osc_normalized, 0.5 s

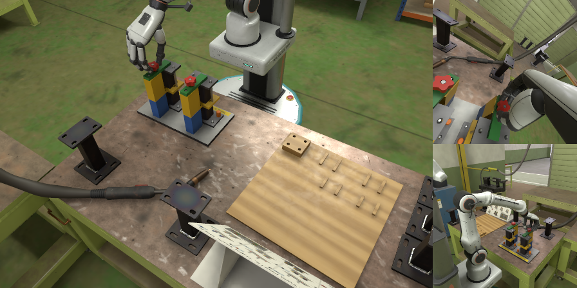R 566 -68 245, 0 -1 -100, 98 -19 0, 26, tips 22 44 176, 31 90 178, 6 92 178, -18 86 173, -40 88 155. Base. Camera 1265 733 981, -52 -40 -76, -56 82 -5

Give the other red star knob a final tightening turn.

[0.004, 0.006, 0.000, 0.011, 0.000, -0.218, 0.83, 0.000, 0.000, 0.000, -0.004, -0.009, 0.002, -0.004, -0.009, -0.002, 0.000, -0.006, 0.000, 0.000, -0.006, 0.000, 0.000, 0.000, 0.000]
